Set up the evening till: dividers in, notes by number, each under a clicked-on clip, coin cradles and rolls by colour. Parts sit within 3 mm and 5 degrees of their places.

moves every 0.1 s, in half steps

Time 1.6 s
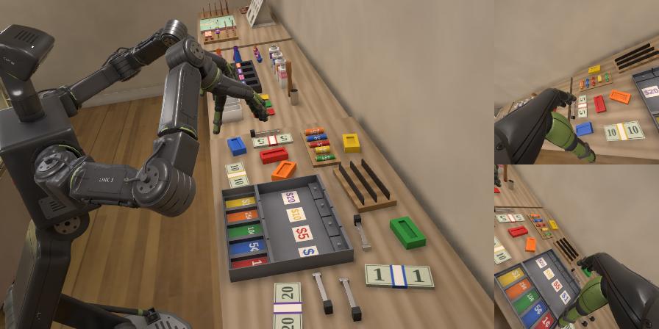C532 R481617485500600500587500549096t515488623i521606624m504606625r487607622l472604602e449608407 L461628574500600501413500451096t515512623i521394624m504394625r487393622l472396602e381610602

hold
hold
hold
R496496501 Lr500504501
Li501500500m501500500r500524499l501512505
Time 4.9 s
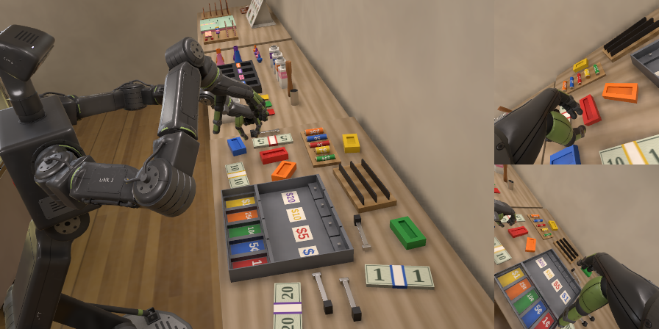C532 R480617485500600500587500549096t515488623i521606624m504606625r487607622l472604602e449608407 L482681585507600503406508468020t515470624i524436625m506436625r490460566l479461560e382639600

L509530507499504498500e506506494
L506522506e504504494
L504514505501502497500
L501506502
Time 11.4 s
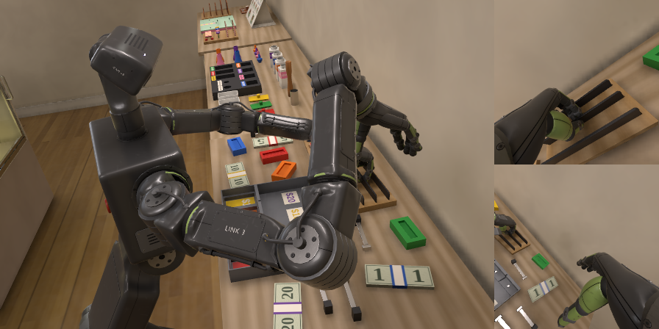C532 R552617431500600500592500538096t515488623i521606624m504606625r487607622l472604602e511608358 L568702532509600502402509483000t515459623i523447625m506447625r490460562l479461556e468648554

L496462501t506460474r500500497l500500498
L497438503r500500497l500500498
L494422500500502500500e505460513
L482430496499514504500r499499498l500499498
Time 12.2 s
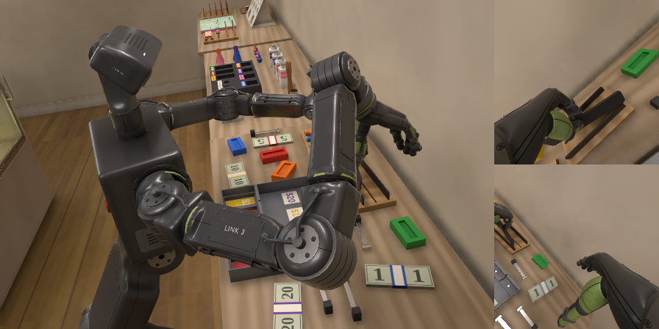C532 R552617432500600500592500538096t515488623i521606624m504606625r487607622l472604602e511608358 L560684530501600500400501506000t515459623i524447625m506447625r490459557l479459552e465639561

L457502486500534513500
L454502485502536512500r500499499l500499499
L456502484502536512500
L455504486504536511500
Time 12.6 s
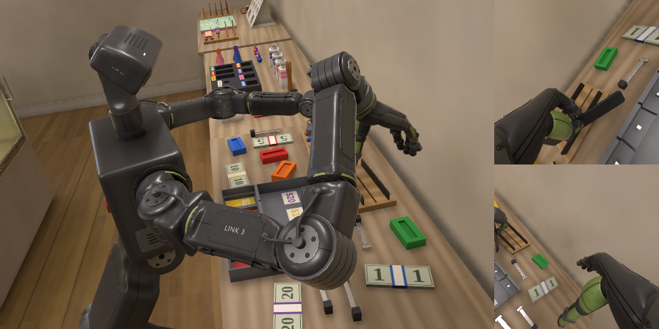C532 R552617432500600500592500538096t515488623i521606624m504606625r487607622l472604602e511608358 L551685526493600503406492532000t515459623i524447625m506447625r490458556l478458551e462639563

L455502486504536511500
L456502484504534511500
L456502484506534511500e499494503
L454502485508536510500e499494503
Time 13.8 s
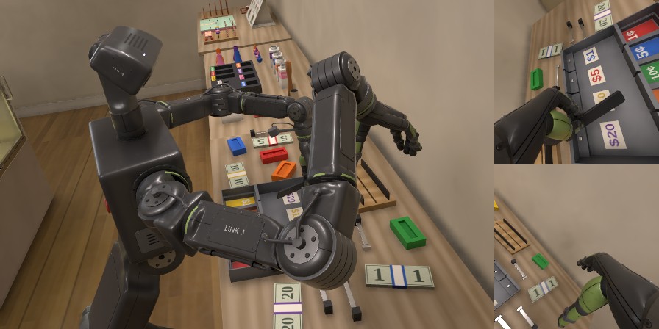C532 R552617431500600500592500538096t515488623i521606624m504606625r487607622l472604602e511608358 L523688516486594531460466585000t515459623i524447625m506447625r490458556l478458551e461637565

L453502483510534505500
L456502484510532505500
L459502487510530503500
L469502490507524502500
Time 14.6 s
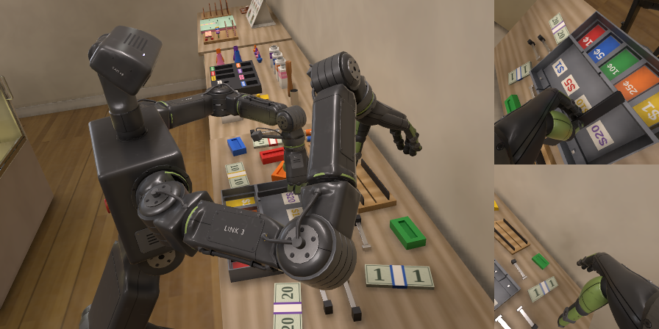C532 R552617432500600500592500538096t515488623i521606624m504606625r487607622l472604602e512608358 L511689512494590544489456589000t515459623i524447625m506447625r490458556l478458551e461637565

hold
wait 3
L499504504498502501500
L501510504496504501500
L499514504
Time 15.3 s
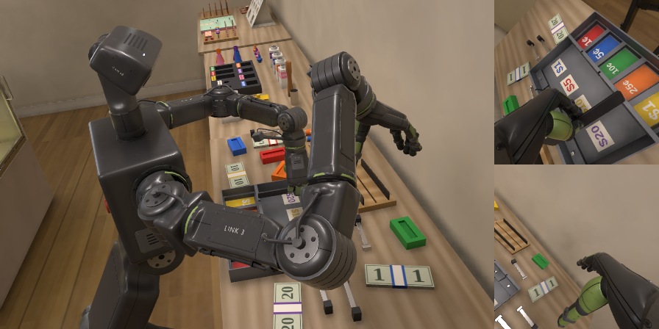C532 R552617431500600500592500538096t515488623i521606624m504606625r487607622l472604602e512608358 L512691513494590542491457590000t515459623i524447625m506447625r490458556l478458551e461638565

L499514503e500502500
L499512503
L498506501
L498504501
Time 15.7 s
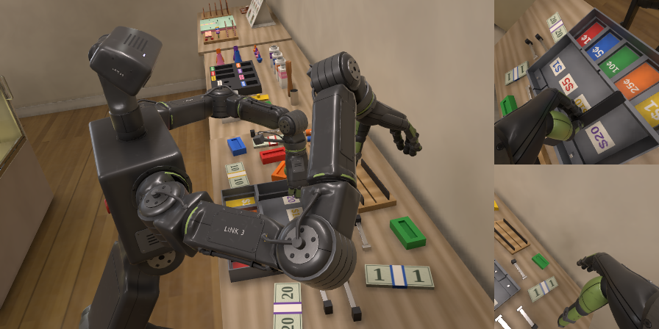C532 R552617431500600501592500538096t515488623i521606624m504606625r487607622l472604602e512608358 L512693513494590542491457590000t515459623i524447625m506447625r490458556l478458551e461638565

L496506501
L498506501
L497504499t506461475r500499500
L497504499
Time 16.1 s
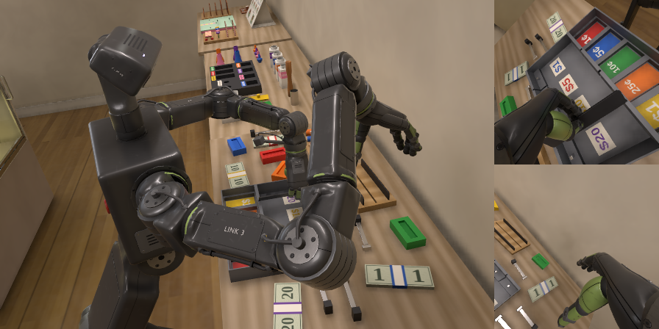C532 R552617431500600500592500538096t515488623i521606624m504606625r487607622l472604602e512608358 L512694512494590543491457590000t515459623i524447626m506447626r490457556l478458551e461638565

L496504501496500499500
L496502508484500497500
L496498512471500496500
L495498517464500496500
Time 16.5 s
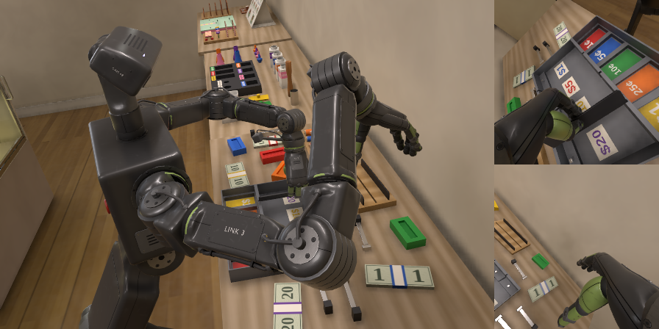C532 R552617431500600501592500538096t515488623i521606624m504606625r487607622l472604602e512608358 L512694513496596529490471595000t515459623i524447626m506447626r490457556l478458551e457640568

L495500521463500496500
L495504521463500496500
L497506520463500496500
L495510521463500496500
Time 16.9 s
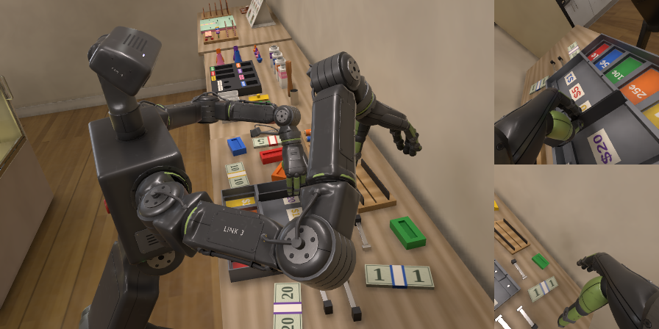C532 R552617431500600501592500538096t515488623i521606624m504606625r487607622l472604602e512608358 L511693515499600502490498600000t515458623i524446626m506446626r490457556l478458551e448646572

L495512521465500498500
L497512516478500499500t506462476i493526486m498524484
hold
hold
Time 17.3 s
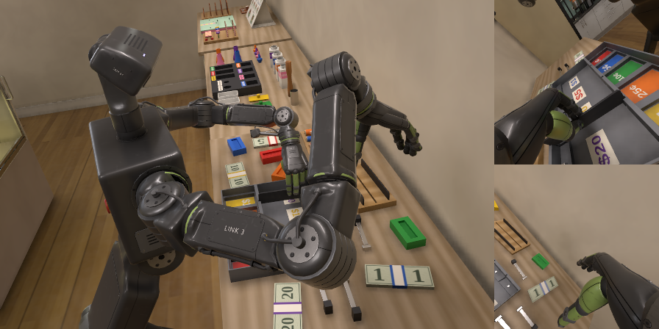C532 R552617432500600500592500538096t515488623i521606624m504606625r487607622l472604602e512608358 L511695517500599488491512599000t516459623i524447626m506447626r490457556l478458551e443650573

hold
L496512501
L497526503e499504498
L497532503
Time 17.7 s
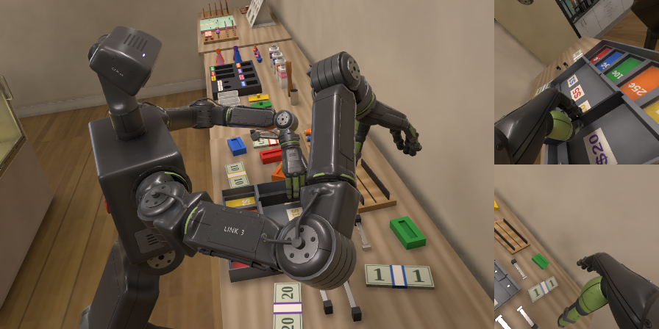C532 R552617431500600500592500538096t515488623i521606624m504606625r487607622l472604602e512608358 L511698517500599489490511599000t515459623i524447626m506447625r490457556l478458551e443651573

L498530501t504470484i495519491m498519489
L496520501t501489496i498507498m500507497
Lt500501500i500499500m500499500
Lt500503500i501497500m500497500
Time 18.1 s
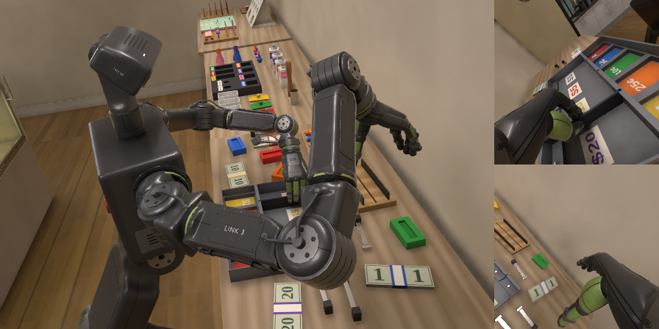C532 R552617432500600500592500538096t515488623i521606624m504606625r487607622l472604602e512608358 L511702517500599489490511599000t515461624i524446626m507446626r490457556l478458551e443652573

Lt500504500i501495500m500495500
Lt500508500i500490499m500491499r500502503l500502504
Li500493499m499493499r500502506l500501503
Lt500504501i499496500m499496500r500501504l501502506
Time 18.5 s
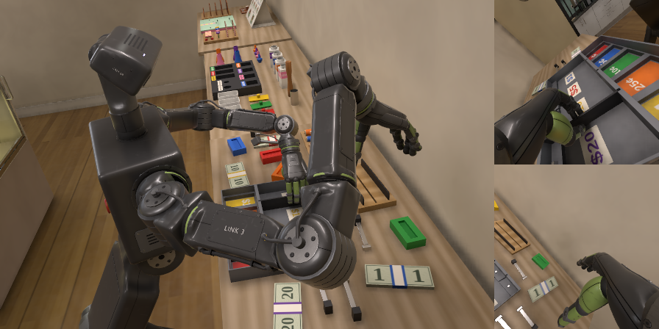C532 R552617432500600500592500538096t515488623i521606624m504606625r487607622l472604602e512608358 L511703517500599489490511599016t515468623i524437625m506437625r490459560l478459554e443652573

Lr500500502
Li500501500r500500502l500500503
Ll500500502
Lr500500502l500500502
Lr500500502
L498496501r500500502
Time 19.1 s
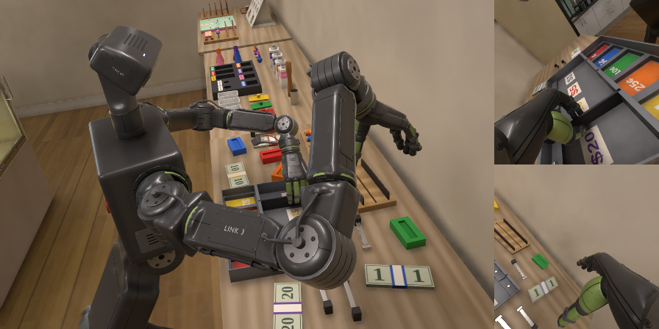C532 R552617432500600500592500538096t515488623i521606624m504606625r487607622l472604602e512608358 L511702517500599489490511599016t515469624i524438625m506437626r490459564l478460559e443652573

L498484501r500500502
L498466501t500502500i500498500m500499500l501501501
L498442501r500501501
L502426499500498500500r500501501
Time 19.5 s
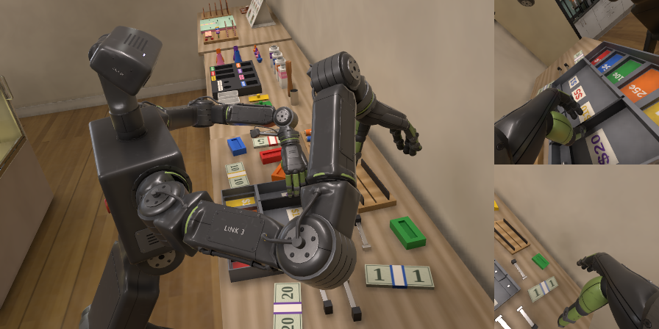C532 R552617432500600500592500538096t515488623i521606624m504606625r487607622l472604602e512608358 L511693517500599489490511599019t515470624i524436625m506436626r490460566l479461560e443650574

L514428503500488500500
L529442509500478500500
L540468511500470500500
L547492513500466500500e510488499
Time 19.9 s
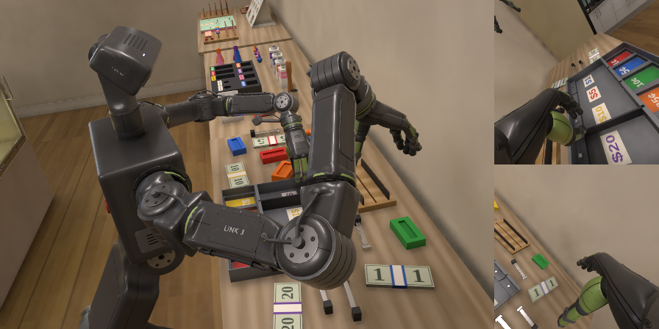C532 R552617432500600500592500538096t515488623i521606624m504606625r487607622l472604602e512608358 L518684519502599489473511596020t515471624i524436625m506436626r490460566l479461560e445645574

L550504514500464500500
L549506512502462499500
L549504512501462497500
L547502513501464497500
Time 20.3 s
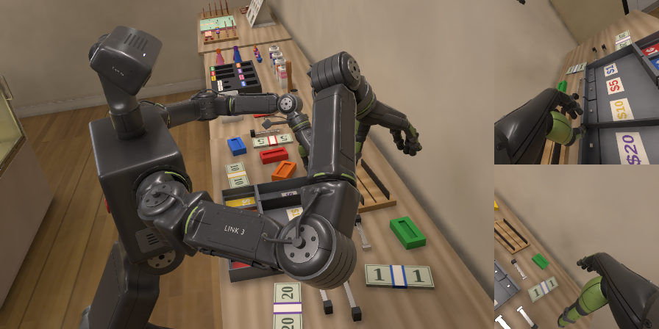C532 R552617432500600500592500538096t515488623i521606624m504606625r487607622l472604602e512608358 L529685521505599491450511586020t515471624i524436625m506436626r490460566l479461560e447644574

L547504513500464500500
L549504512500464500500
L549504512502464499500
L549504512502464499500
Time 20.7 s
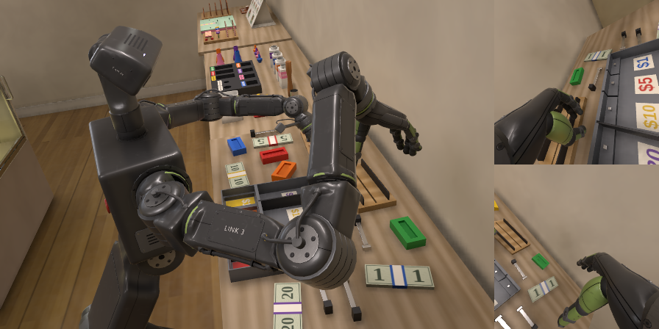C532 R552617432500600500592500538096t515488623i521606624m504606625r487607622l472604602e512608358 L541687525507600493427510567020t515471624i524436625m506436626r490460566l479461560e451644571

L549504512502462499500
L549504512501464497500e524490485
L547504513501464497500
L547502513500462500500
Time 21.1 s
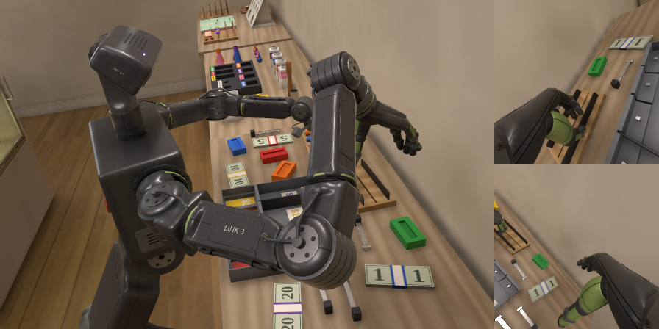C532 R552617432500600500592500538096t515488623i521606624m504606625r487607622l472604602e511608358 L552688527509600496411510544020t515471624i524436625m506436626r490460566l479461560e456642568

L549504512500464500500
L549504512502464499500
L549504512502464499500
L549502512500462500500
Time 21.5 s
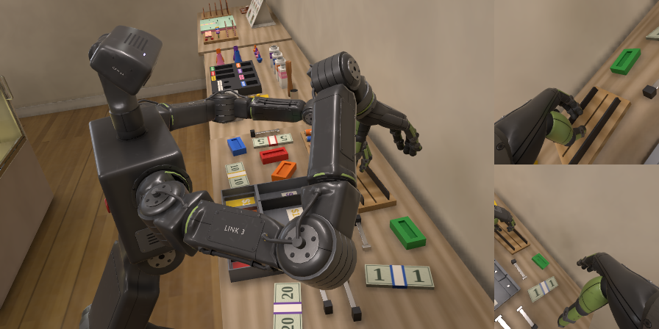C532 R552617432500600500592500538096t515488623i521606624m504606625r487607622l472604602e511608358 L564689530509600498402509519020t515471624i524436625m506436626r490460566l479461560e463641562

L547502513500462500500
L547504513502464499500
L545504512502466499500
L540502511500470500500
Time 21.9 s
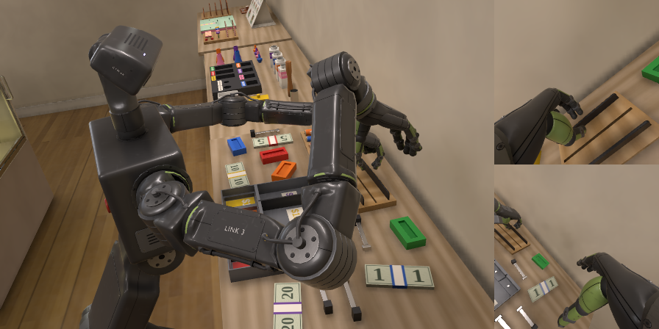C532 R552617431500600500592500538096t515488623i521606624m504606625r487607622l472604602e511608358 L575690533509600501401509492020t515471624i524436625m506436626r490460566l479461560e471641553

L529500509500476500500
L517500507502484499500
L508498504502492499500
hold
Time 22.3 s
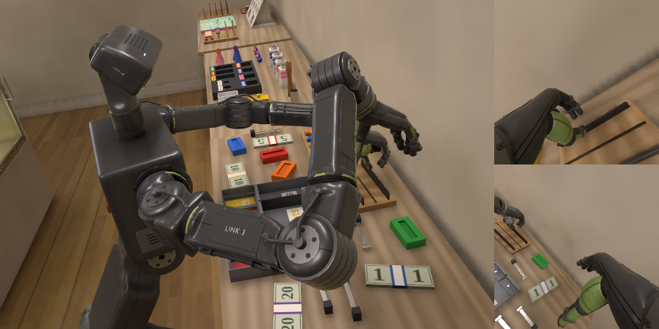C532 R552617431500600500592500538096t515488623i521606624m504606625r487607622l472604602e511608358 L579691534508600502402509482020t515471624i524436625m506436626r490460566l479461560e476640546

hold
hold
L497512499
L497526499497500499500
L496538499
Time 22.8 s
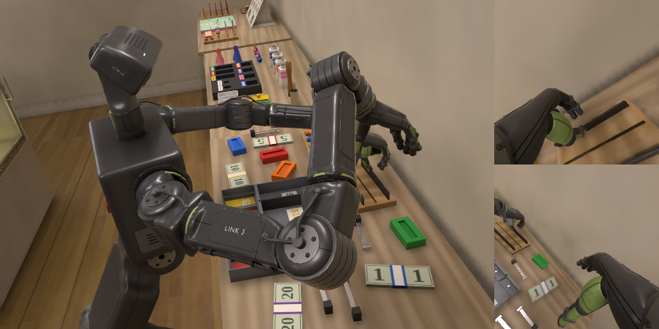C532 R552617432500600500592500538096t515488623i521606624m504606625r487607622l472604602e511608358 L579693534509600502402509482020t515471624i524436625m506436626r490460566l479461560e476641545

L496540501e502514489
L496536501
L497524503
L496510499
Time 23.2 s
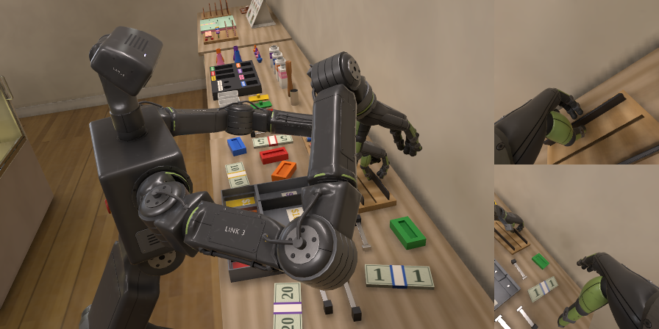C532 R552617431500600500592500538096t515488623i521606624m504606625r487607622l472604602e512608358 L579702534509600501402509482020t515471624i524436625m506436626r490460566l479461560e476644543

hold
L496498501
Lt500494500i500505500m500505500
hold
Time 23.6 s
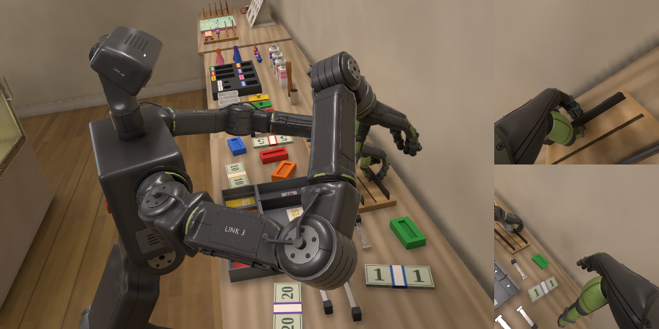C532 R552617431500600500592500538096t515488623i521606624m504606625r487607622l472604602e512608358 L579702534509600501402509482018t515470624i524437625m506437626r490460566l479461560e476645543

Li500505500m500506500
Lt500495500i500505500m500506500
Lt500495500i500505500m500506500
Li500505500m500506500
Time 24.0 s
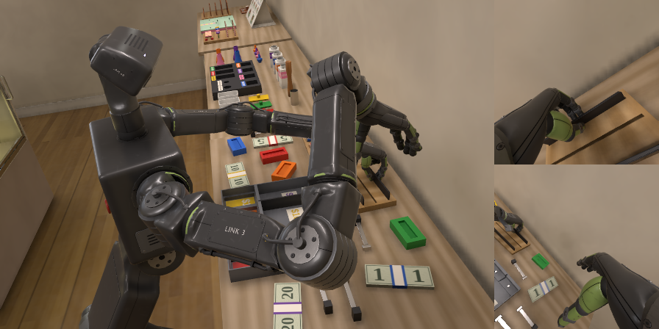C532 R552617431500600500592500538096t515488623i521606624m504606625r487607622l472604602e512608358 L579702534509600501402509482004t515463625i524443625m506445626r490460566l479461560e476645543

Lt500500499i500505500m500505500
Lt500497499i500501500m500502499
Lt502480492i498508496m500509494r500500499l500499498
Lt505463482i496515492m499515490r500500497l500500497
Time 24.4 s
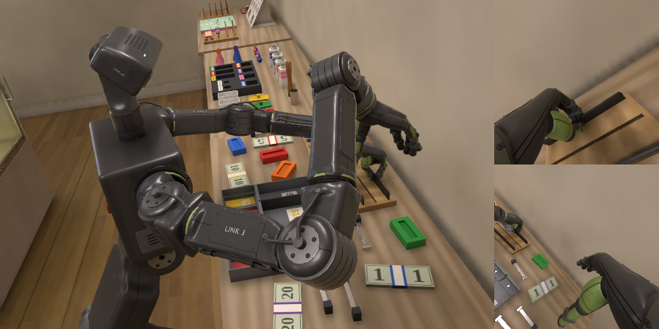C532 R552617431500600500592500538096t515488623i521606624m504606625r487607622l472604602e512608358 L579702534509600501402509482000t515462624i524447625m506447626r490460566l479461560e476644543

Lt507454471i494521488m498521485
Lt507456472i494520489r500500497l501500497
Lm498522486r500500497
Ll501499497
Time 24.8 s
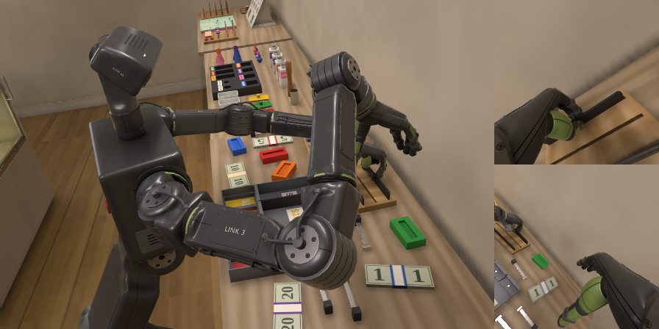C532 R552617431500600500592500538096t515488623i521606624m504606625r487607622l472604602e512608358 L579702534509600501402509482000t515460624i524447625m506447625r491460562l479461556e476645543

Lr500500497
L497494499
L497480499i494521489r500500497l500500498
L498462501
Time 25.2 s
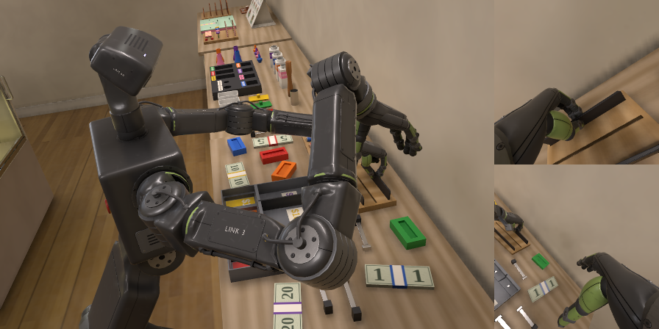C532 R552617432500600500592500538096t515488623i521606624m504606625r487607622l472604602e512608358 L579700534509600501402509482000t515460624i524447625m507447625r491460559l479460553e476644544

L496438501
L491420499500502500500t507458473m497522485r499499499l500499499
L477430489499514504500
L463452479499526509500
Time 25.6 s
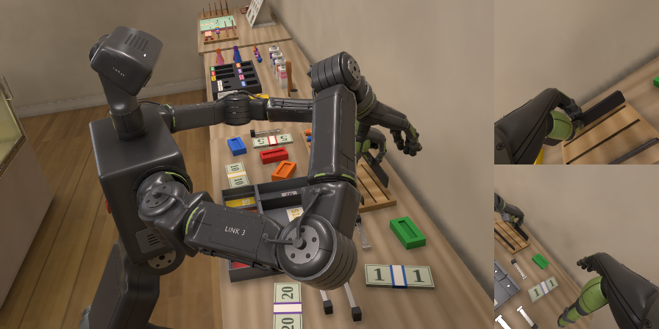C532 R552617431500600500592500538096t515488623i521606624m504606625r487607622l472604602e512608358 L577687533508600501401508486000t515460624i524447625m507447625r490460557l479459552e475638549

L454476472500532511500r500499499l500499499
L451494469500534511500e488496521
L450504467500536513500e489496517
L451502469500536513500r500498499
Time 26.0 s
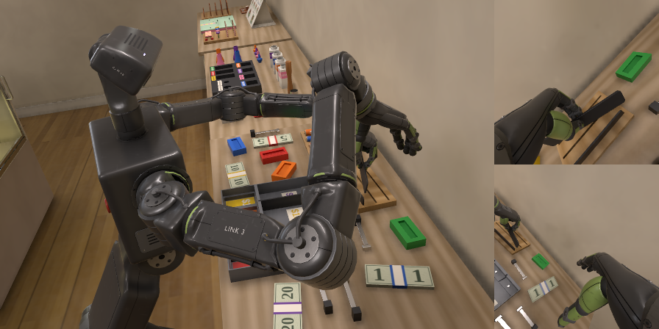C532 R552617432500600500592500538096t515488623i521606624m504606625r487607622l472604602e511608358 L566685525499600501401498515000t515460624i524447625m507447625r490459556l478459551e471637554

L450502467500536513500
L450502467502536512500
L450502467504536511500
L450502467504534511500
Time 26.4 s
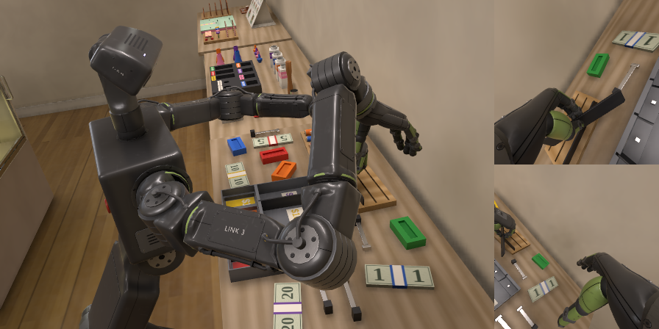C532 R552617431500600500592500538096t515488623i521606624m504606625r487607622l472604602e511608358 L556686519491600504408490538000t515460624i524447625m507447625r490457556l478458551e469637557

L450502467504534511500
L450502467506536511500
L450502467506536511500
L449502465506536511500
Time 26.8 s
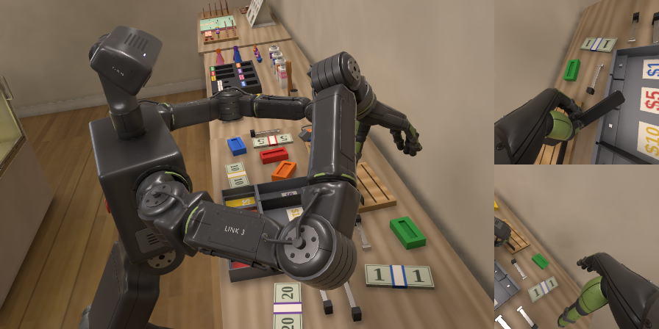C532 R552617431500600500592500538096t515488623i521606624m504606625r487607622l472604602e511608358 L544687511485598512424480562000t515460624i524447625m507447625r490457556l478458551e469638557

L447502466508536510500e503494497
L447502466509536507500e505492496
L450502467509534507500
L447504466509534507500
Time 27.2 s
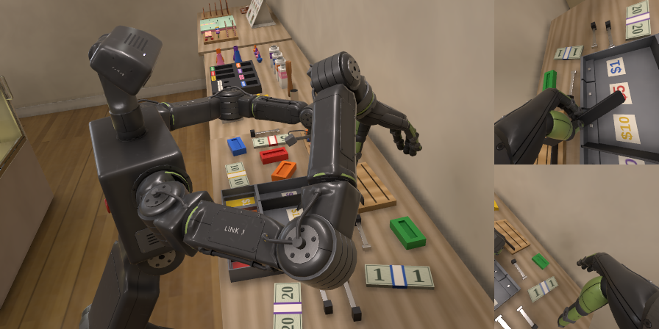C532 R552617431500600500592500538096t515488623i521606624m504606625r487607622l472604602e512608358 L534688503484596524445471578000t515460624i524447625m507447625r490457556l478458551e469637556

L447502466509536507500
L447502466511536507500
L447502466510534505500
L449502465510534505500
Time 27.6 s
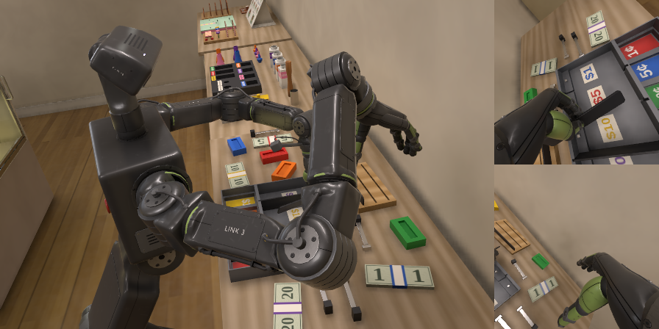C532 R552617431500600500592500538096t515488623i521606624m504606625r487607622l472604602e512608358 L523689496488593535468463587000t515460624i524447625m507447625r490457556l478458551e471637554

L450502467510534505500
L453502470510530503500
L465502479507522502500e510492488
L476500487504516501500
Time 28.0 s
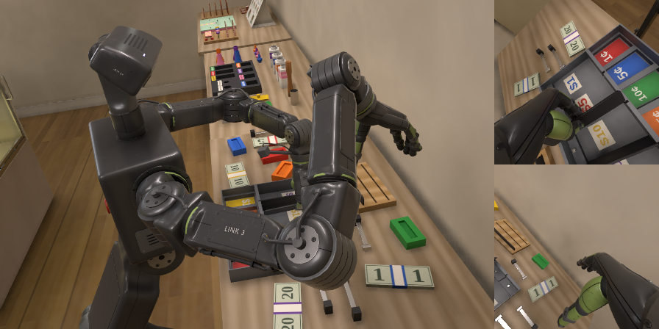C532 R552617431500600500592500538096t515488623i521606624m504606625r487607622l472604602e512608358 L515689491493590543486457589000t515460624i524447625m507447625r490457556l478458551e473636551

L487498494
Lt507458474m497523485
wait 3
L496498501
hold
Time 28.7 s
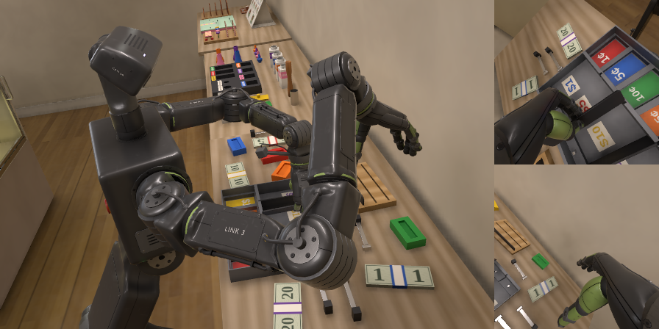C532 R552617431500600500592500538096t515488623i521606624m504606625r487607622l472604602e512608358 L514689490494590543489456589000t515460624i524447625m507447625r490457556l478458551e474636551

hold
hold
L498504505498502501500
L498510507494504502500
L498514507494504502500
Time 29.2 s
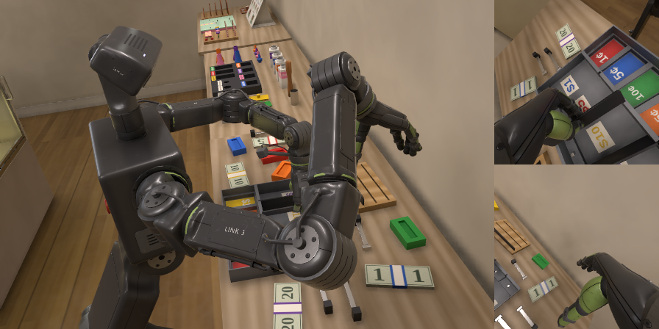C532 R552617431500600500592500538096t515488623i521606624m504606625r487607622l472604602e512608358 L514691491494591541491458590000t515460624i524447625m507447625r490457556l478458551e473637552

L498514507494502500500
L497512503
L496508501
L498504501
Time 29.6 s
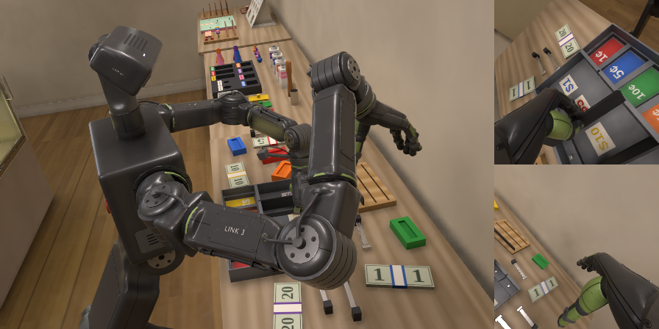C532 R552617432500600500592500538096t515488623i521606624m504606625r487607622l472604602e512608358 L514693491494592539492460591000t515460624i524447625m507447625r490457556l478458551e472639553

L496506501
L497506499
L497506499
L497504499
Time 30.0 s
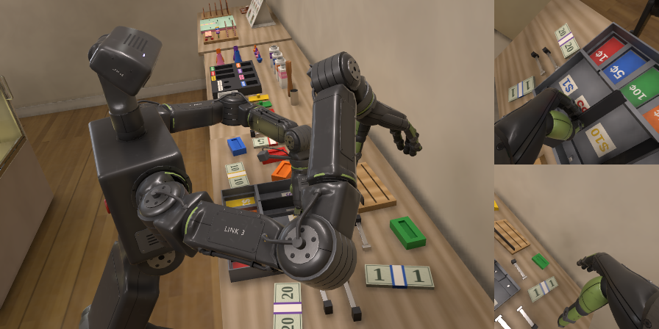C532 R552617432500600500592500538096t515488623i521606624m504606625r487607622l472604602e512608359 L514694490494592540492460591000t515459624i524447625m507447625r490457556l478458551e472639552

L497502499498500501500
L497500503485500499500t506459474i495521489m497523484
L495500510469500496500
L495500517463500496500
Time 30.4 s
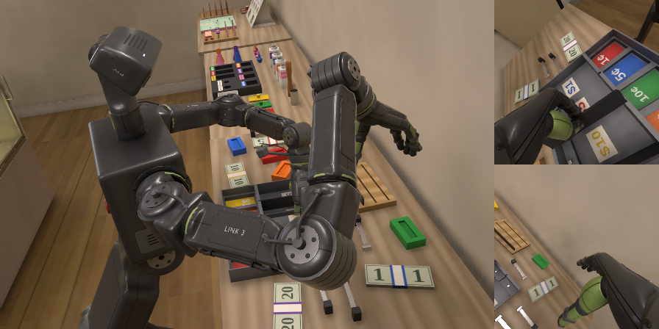C532 R552617431500600501592500538096t515488623i521606624m504606625r487607622l472604602e512608359 L514694491496596526491473596000t515459623i523446625m507447625r490457556l478458551e468642556

L496500518463500496500
L496504518463500496500
L496506518463498496500t506460475i496522488m497524483
L497510520463498496500
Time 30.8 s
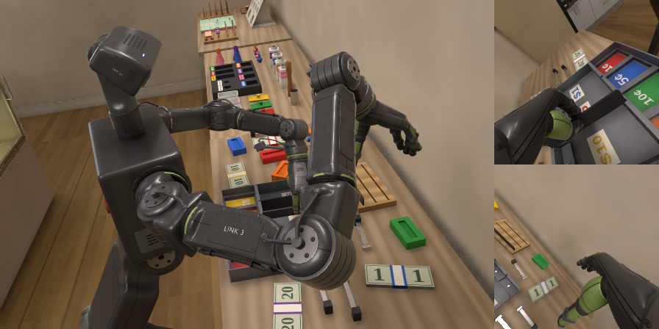C532 R552617431500600501592500538096t515488623i521606624m504606625r487607622l472604602e512608358 L514694493498600499491501600000t515459623i523446625m507447625r490457556l478458551e458649563

L497512520466500495500
L497510514480500497500
hold
hold
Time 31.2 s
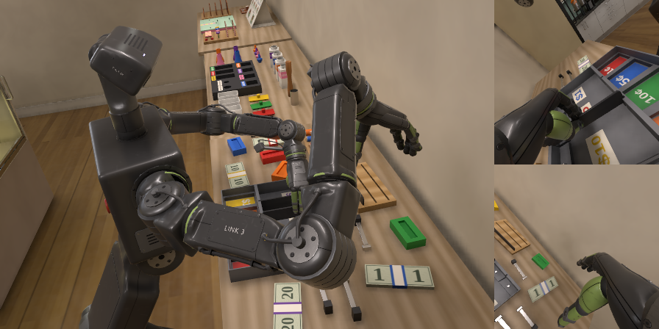C532 R552617432500600500592500538096t515488623i521606624m504606625r487607622l472604602e512608358 L514696495500599486491514599000t515459623i523447625m506447625r490457556l478458551e452654566

hold
L496512501e500500500
L496526501
L496532501
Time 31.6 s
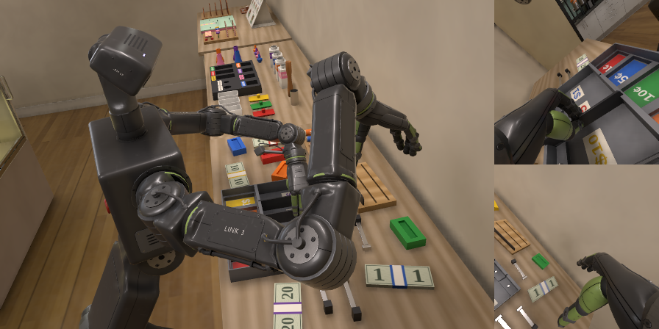C532 R552617431500600500592500538096t515488623i521606624m504606625r487607622l472604602e512608358 L514699495500599487491513599000t515459623i523447625m506447625r490457556l478458551e452654566

L498530501t504468483i497516492m498519488
L498518501t501488496i499506498m499507497
Lt500501500i498499500m500499500
L496500501500500500500t499502499i496496500m500496500
